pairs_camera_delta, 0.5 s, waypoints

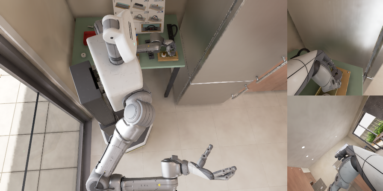R 334 268 756, 79 -60 11, 53 59 -61, 104, tips 9 -10 133, 25 112 135, 7 113 135, -11 113 131. L 239 -352 1441, 33 63 70, -70 66 -27, 18, tips 15 -26 134, 17 -74 135, 7 -47 73, -11 -43 65. Base. Camera 1263, 2 -36 -93

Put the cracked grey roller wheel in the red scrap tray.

R: position x=+0 y=+0 z=+0 rotation rx=+0.0 ry=+0.1 rz=+0.0 | L: position x=-64 y=-40 z=-60 rotation rx=+0.3 ry=-7.5 rz=-19.4 grip=-15 thumb thumb_x=+1 thumb_y=-14 thumb_z=-3 index index_x=+2 index_y=+14 index_z=-3 middle middle_x=+0 middle_y=-1 middle_z=-5 ring ring_x=+0 ring_y=-1 ring_z=-4 | base forward=+0 left=+0 turn_left=+0.0
